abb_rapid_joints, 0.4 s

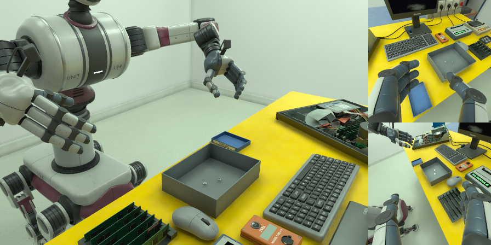R joints 144 83 76 110 -40 -63 47, 580 -280 260, 24 79 -56, 91 -38 -15, 126, tips 0 -75 145, 23 74 147, 0 74 147, -23 74 147. L joints 134 76 80 134 -114 -45 130, 631 214 202, 69 -42 -59, -52 -85 0, 56, tips 0 44 145, 23 -30 147, 0 -30 147, -23 -30 147. Torso joints 68. Camera 1079 -550 480, -58 71 -40, 77 64 0
T_ROB_R: MoveAbsJ [144.1,83.1,75.8,109.5,-40.3,-62.7,46.9], vmax, fine, tool0;
T_ROB_R: g_MoveTo 126.1;
T_ROB_R: Set_thumb [0.0,-75.3,145.1];
T_ROB_R: Set_index [23.0,73.6,146.7];
T_ROB_R: Set_middle [0.0,73.6,146.7];
T_ROB_R: Set_ring [-23.0,73.6,146.7];
T_ROB_L: MoveAbsJ [133.6,75.5,79.8,134.2,-114.2,-45.1,129.5], vmax, fine, tool0;
T_ROB_L: g_MoveTo 56.0;
T_ROB_L: Set_thumb [0.0,43.7,145.3];
T_ROB_L: Set_index [23.0,-30.0,147.0];
T_ROB_L: Set_middle [0.0,-30.0,147.0];
T_ROB_L: Set_ring [-23.0,-30.0,147.0];
Set_torso [68.5];

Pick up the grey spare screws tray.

T_ROB_R: MoveAbsJ [143.9,83.0,75.7,109.5,-40.2,-62.6,46.7], vmax, fine, tool0;
T_ROB_L: MoveAbsJ [119.9,55.2,81.1,134.6,-146.3,-65.7,168.4], vmax, fine, tool0;
T_ROB_L: g_MoveTo 42.1;
T_ROB_L: Set_thumb [0.0,37.3,144.4];
T_ROB_L: Set_index [23.0,-25.3,146.0];
T_ROB_L: Set_middle [0.0,-25.3,146.0];
T_ROB_L: Set_ring [-23.0,-25.3,146.0];
Set_torso [69.3];
